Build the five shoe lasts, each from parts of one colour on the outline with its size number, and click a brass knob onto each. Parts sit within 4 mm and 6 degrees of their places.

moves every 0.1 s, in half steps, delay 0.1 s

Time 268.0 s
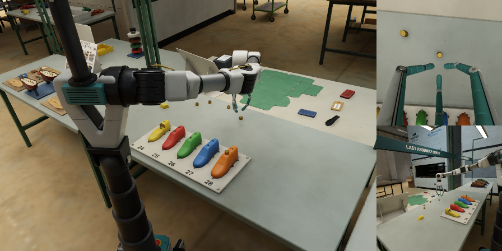C534 R551718604498600499543499410030t500478700i518511699m481511699e537628518

R514546517
R504526505
hold
R498502497
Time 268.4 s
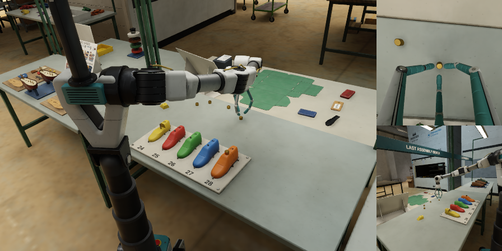C534 R553724607500600499543500410030t500478700i518511699m481511699e533631522

hold
hold
hold
hold
R498498497502498499500
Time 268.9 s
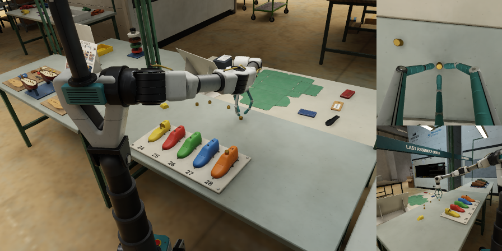C534 R553725607500600500543500410030t500478700i518511699m481511699e533631521

R498502497
R498514497
R496524495
R496532495
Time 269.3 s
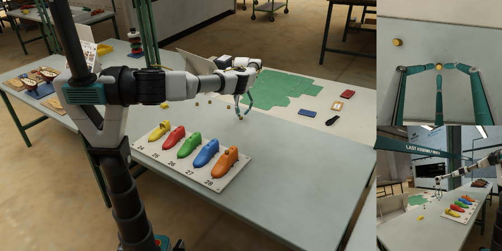C534 R553727607500600500544500410030t500478700i518511699m481511699e533632521

R498532497
R498524497
R496514498t500503500i499499500m502499500
R496506498t500505500i497498500m504498500
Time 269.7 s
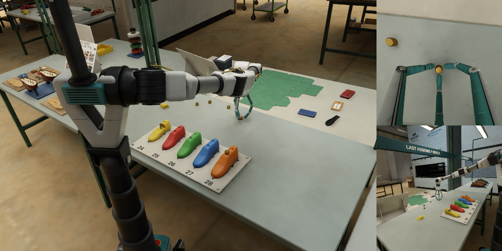C534 R554732607500600500544500410029t500479700i518511699m482511699e531634522

Rt500505500
Rt500505500i497498500m504498500
Rt500505500i497498500m504498500
Rt500505500i497498500
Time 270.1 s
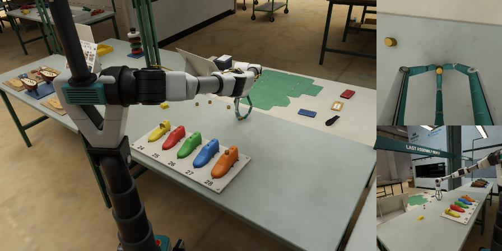C534 R553732607500600500544500410019t500485700i515508699m486508699e531634523

Rt500500499i501500500m499500500
Rt500506498i493496498m507495498
Rt500511496i486492495m514491495
Rt500516494i481489492m520488491
